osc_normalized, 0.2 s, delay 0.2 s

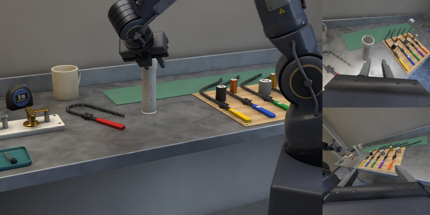R 423 -31 1022, 12 96 -26, 92 -21 -33, 110. L 165 577 1018, 78 2 -62, 17 -97 17, 32. Camera -917 165 1323, 88 32 -34, 34 -94 1

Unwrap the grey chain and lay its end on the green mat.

[0.000, 0.000, 0.000, 0.000, 0.000, 0.000, -1.00, -0.047, 0.122, -0.095, -0.039, 0.181, 0.215, 0.42]
